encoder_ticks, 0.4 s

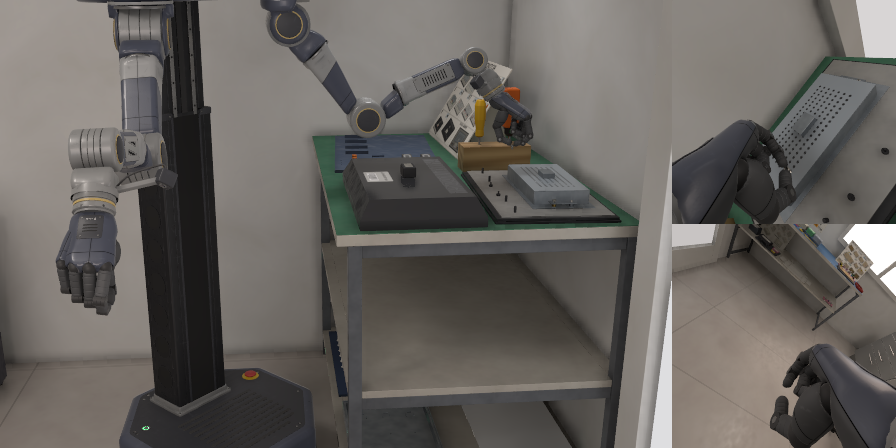R joints 42 49 6 52 -2 -64 -4, 532 -634 78, 0 0 -100, 73 -69 0, 4, tips 18 33 106, 18 61 108, 7 43 74, -10 40 66, -22 39 60. L joints 48 43 -1 69 16 -79 -23, 507 575 111, 0 -1 -100, -93 -38 0, 0, tips 18 -36 106, 19 -55 108, 6 -45 62, -10 -43 56, -22 -42 51. Torso joints 618. Base. Camera 1451 -1200 525, -62 72 -30, 76 65 -1
2529,2609,2113,2641,2023,1318,2005,4,18,33,106,18,61,108,7,43,74,-10,40,66,-22,39,60,2590,2540,2038,2835,2229,1154,1788,0,18,-36,106,19,-55,108,6,-45,62,-10,-43,56,-22,-42,51,618,0,0,2048

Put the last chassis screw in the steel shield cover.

2529,2609,2113,2642,2023,1318,2005,5,18,33,106,18,61,107,7,44,74,-10,40,66,-21,39,60,2603,2645,2058,2620,2114,1297,1932,0,18,-41,103,20,-50,105,6,-45,62,-11,-43,56,-21,-41,51,618,0,0,2048
